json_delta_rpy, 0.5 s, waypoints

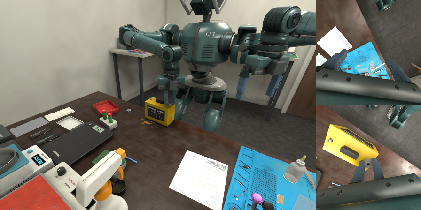R 421 18 119, 0 -1 -100, -71 71 0, 21. L 401 323 231, 0 -1 -100, -76 65 -1, 110. Base. Camera 950 316 436, -72 -49 -48, -57 82 0

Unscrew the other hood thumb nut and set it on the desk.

{"right": {"position": {"x": 1.6, "y": 1.1, "z": 16.0}, "rotation": {"roll": 0.5, "pitch": -0.1, "yaw": -2.5}, "grip": 0.09}, "left": {"position": {"x": 0.0, "y": -0.7, "z": -0.4}}, "base": {"forward": 0.1, "left": 0.0, "turn_left": 0.0}}
